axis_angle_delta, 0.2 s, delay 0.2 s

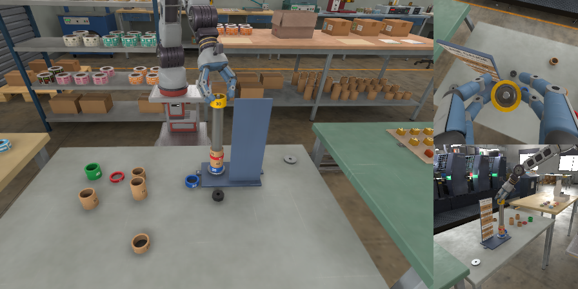R 910 222 1060, 55 20 -81, 34 -94 0, 46, tips 18 -31 146, 18 31 147, -18 32 147, -18 -32 147. Base. Camera 1618 167 1368, -82 6 -57, 5 100 2

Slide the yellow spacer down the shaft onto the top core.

position: -0.2 -0.1 -4.9; rotation: 0.34 -0.94 0.00 7.3; gripper: 4.6; thumb: 0.0 0.0 0.0; index: 0.0 0.0 0.0; middle: 0.0 -1.2 -0.2; ring: 0.0 1.2 -0.3
base: 0.0 0.0 0.0
